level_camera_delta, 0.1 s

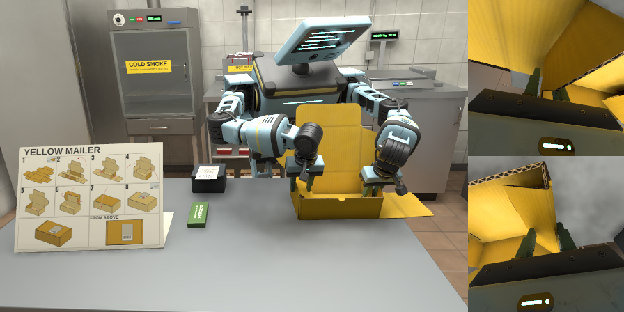R 201 508 974, -1 94 35, -100 0 -1, 42. L 437 545 988, -5 88 47, -100 -1 -8, 24. Base. Camera 583, -1 37 93, 100 4 0

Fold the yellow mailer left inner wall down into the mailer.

R500501499500500500499 L502498491505507500500 B500500500
